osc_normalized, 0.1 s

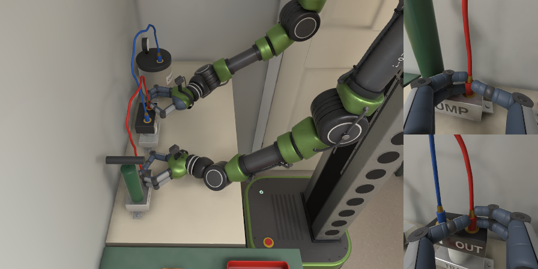R 640 -25 986, 97 25 0, 25 -96 9, 4, tips 0 -9 123, 12 12 131, -12 13 132. L 642 194 920, 98 19 -8, 18 -98 -8, 4, tips 0 9 124, 12 -12 130, -12 -13 131. Base. Camera 455 701 1662, 1 -66 -75, -100 -1 0

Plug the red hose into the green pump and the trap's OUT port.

[0.000, 0.000, 0.000, 0.000, 0.000, 0.000, 0.89, 0.000, -0.094, 0.044, 0.000, 0.088, 0.031, 0.000, 0.088, 0.037, -0.001, 0.000, -0.005, 0.000, 0.000, 0.000, 0.89, 0.000, 0.088, 0.044, 0.000, -0.081, 0.025, 0.000, -0.081, 0.031, 0.000, 0.000, 0.000]
